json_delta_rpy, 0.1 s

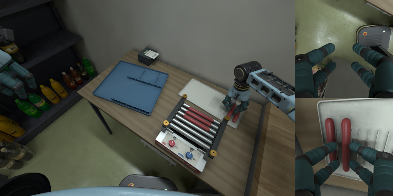R 512 -409 781, -16 -23 -96, 57 78 -28, 19, tips 19 -19 130, 19 17 130, -19 16 130, -19 -16 130. L 330 383 1069, 0 -1 -100, -13 -99 0, 28, tips 19 22 131, 19 -22 131, -19 -22 131, -19 22 131. Base. Camera 126 6 1345, 58 5 -81, 8 -100 0

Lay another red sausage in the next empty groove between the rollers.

{"right": {"position": {"x": -0.2, "y": 0.1, "z": -4.6}, "grip": 0.21}}
